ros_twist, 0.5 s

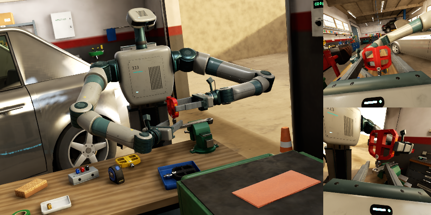R 503 44 962, -76 64 0, 64 76 0, 56. L 500 52 1039, 13 -99 0, -99 -13 0, 99. Base. Camera 2030 -234 1398, -96 15 -22, 18 97 -13

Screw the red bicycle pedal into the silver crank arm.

right_twist: {linear: {x: -0.003, y: -0.001, z: -0.001}, angular: {x: 0.00, y: 0.00, z: 0.01}}
right_gripper: {position: 0.056}
left_twist: {linear: {x: -0.001, y: -0.002, z: -0.001}, angular: {x: 0.00, y: 0.00, z: 0.00}}
left_gripper: {position: 0.089}
cmd_vel: {linear: {x: 0.000, y: 0.000}, angular: {z: 0.000}}
